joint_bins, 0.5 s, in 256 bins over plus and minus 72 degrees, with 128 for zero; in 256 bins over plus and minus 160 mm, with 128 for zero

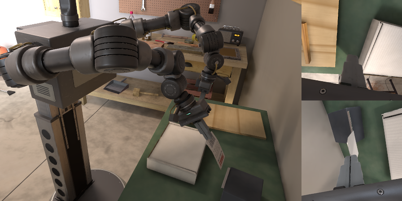R joints 110 1 -115 93 -65 -24 92, 649 -29 1049, 67 0 -74, -74 0 -67, 0. L joints 110 31 -117 92 -67 24 -24, 554 236 1010, -8 -15 -99, 8 -99 14, 0. Torso joints 763. Base. Camera 726 -652 1525, -38 78 -50, 89 45 4

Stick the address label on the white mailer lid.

134 117 132 144 121 140 150 0 128 128 128 128 128 128 128 0 128 128 128 128
